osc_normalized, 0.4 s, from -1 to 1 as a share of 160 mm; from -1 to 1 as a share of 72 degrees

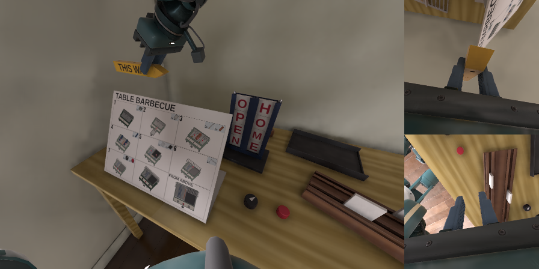R 310 -292 1105, -1 0 -100, 80 -60 -1, 26. L 515 189 1117, 32 63 -71, -89 45 0, 23. Base. Head 5 36. Camera 116 7 1188, 81 7 -59, 9 -100 0

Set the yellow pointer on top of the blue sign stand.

[0.000, 0.000, 0.000, 0.000, 0.000, 0.000, 0.54, 0.015, -0.296, 0.019, 0.001, -0.001, 0.204, 0.99, 0.000, 0.000, 0.000, 0.000, 0.000]
